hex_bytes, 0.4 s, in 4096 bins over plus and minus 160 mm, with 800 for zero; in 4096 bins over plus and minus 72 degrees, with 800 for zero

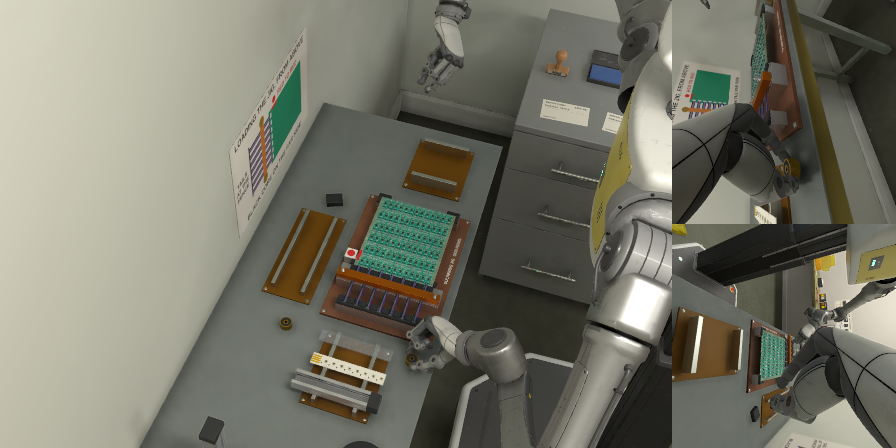R 227 1254 1464, -58 76 -27, 43 0 -90, 3, tips 16 37 135, 17 65 136, 7 47 80, -11 43 71. L 177 1444 851, -64 77 -10, 17 2 -98, 9, tips 15 -31 134, 17 -66 135, 7 -47 76, -11 -44 67. Base. Camera 1465, 1 77 64, 100 -1 0

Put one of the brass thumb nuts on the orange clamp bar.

800800800800800800F868008008008008008008008008008008008006717775A4800800800FFF8037F27FC8008008008017FE7CE8007F17CF800800800
